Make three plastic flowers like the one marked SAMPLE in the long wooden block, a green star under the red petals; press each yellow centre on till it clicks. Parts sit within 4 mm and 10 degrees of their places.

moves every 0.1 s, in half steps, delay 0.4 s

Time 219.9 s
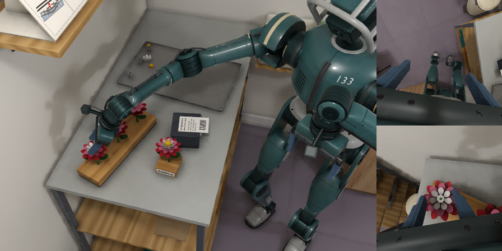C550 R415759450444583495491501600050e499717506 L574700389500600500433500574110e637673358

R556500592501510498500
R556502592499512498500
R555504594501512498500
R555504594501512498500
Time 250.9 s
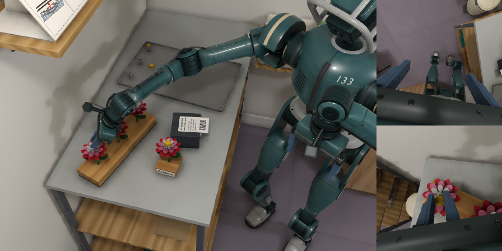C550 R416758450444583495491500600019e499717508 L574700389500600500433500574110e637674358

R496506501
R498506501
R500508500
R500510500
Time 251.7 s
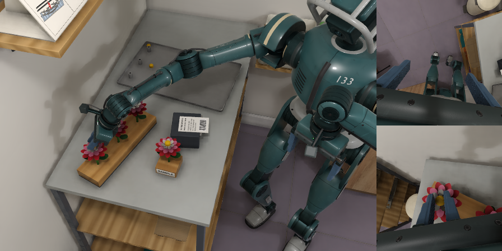C550 R414759450444583495491500600019e499717505 L574700389500600500433500574110e637674358

hold
hold
hold
R499502502
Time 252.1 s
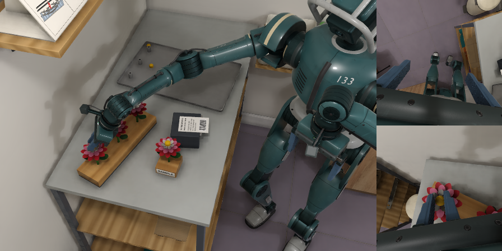C550 R414760450443582494491500600019e499717505 L574700389499600500433500574110e637673358

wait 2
R500500500
R500500500500500500515
R500500500500500500509
hold
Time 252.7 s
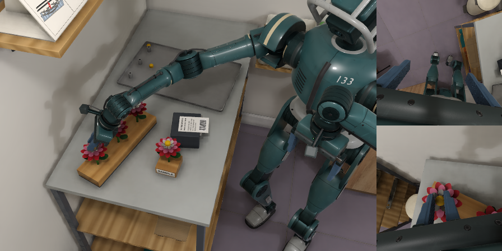C550 R414760450444583495491500600019e499717505 L574700389500600500433500574110e637674358

hold
R500494500
R500480500
R503468509
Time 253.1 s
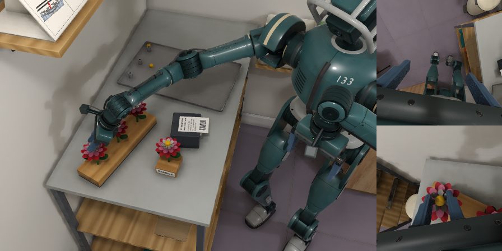C550 R414760450444583495491500600028e499717505 L574700389500600500433500574110e637674358

R510468536500502500500
R518478566500504500508
R525490589500506500500
R529496599498508499500
R529500603499510498500
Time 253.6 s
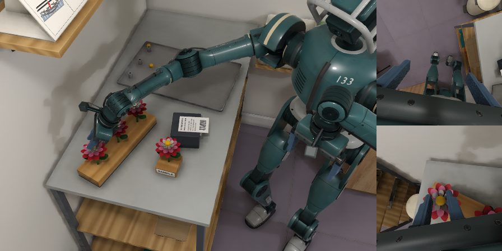C550 R414756451444583495491500600028e499716507 L574700388500600500433500574110e637674358

R529502603501512498500
R529504603501512498500
R531506604501514498500
R531508605500516500500
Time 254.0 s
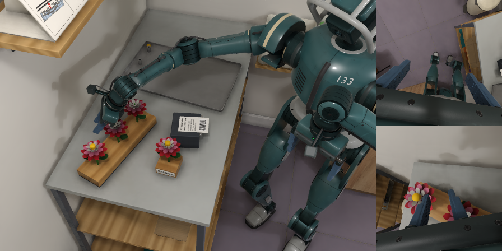C550 R419753468443582497495501600036e499717526 L574700389500600500433500574110e637674358

R529508603500516500500
R529508603501516498500
R529510603501516498500
R529512603500516500500
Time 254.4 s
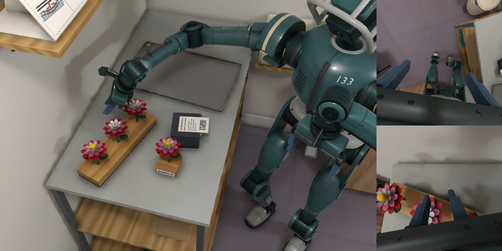C550 R425753490444582502504501600036e505715546 L574700389500600500433500574110e637674358

R529512603500518500500
R529514603501518498500
R529514603501516498500
R531516605500516500500
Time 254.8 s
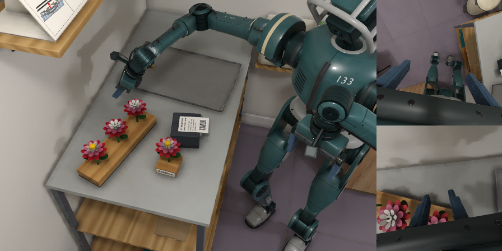C550 R431755512444582509516501599036e513706563 L574700389500600500433500574110e637674358

R529518603500518500500
R530520601500518500500e534460519
R528522600500516500500e533466516
R528524600500514500500e529470513
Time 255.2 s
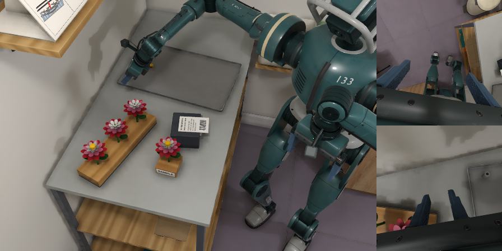C550 R437758534446583516528500596036e523693573 L574700389500600500433500574110e637674358

R530526601500514500500
R529530597500514500500
R530536595501512498500
R528542594501510498500
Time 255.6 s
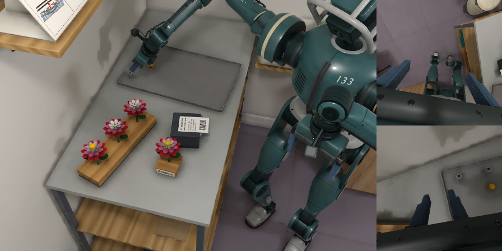C550 R444763559448582523541501591036e532681578 L574700389500600500433500574110e637674358

R524548587500510500500
R520554571502508501500
R515554553502504501500
R511546533500502500500
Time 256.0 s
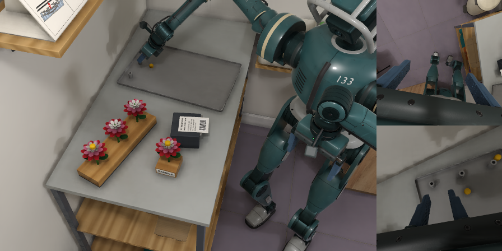C550 R450770577451583527549501587036e535678579 L574700389500600500433500574110e637673358

R507538519
R502526507
R499514502
R500506500
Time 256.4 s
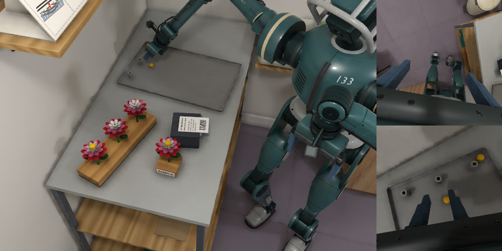C550 R454781593452582530554501584036e533681578 L574700389500600500433500574110e637674358

hold
hold
R501514498500500500494
R499530496
